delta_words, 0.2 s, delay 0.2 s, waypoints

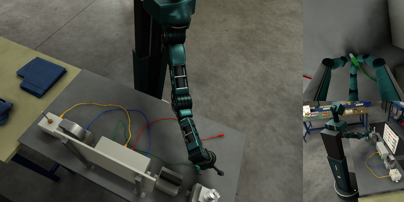R 306 1016 261, 0 100 0, -97 0 -23, 19, tips 0 -16 153, 16 9 153, -15 9 152. Base. Camera 1032, 4 83 55, 100 -5 0

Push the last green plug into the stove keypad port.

R down 2 tipaway 0 close 19t500523487i472483480m527484481 B500500500
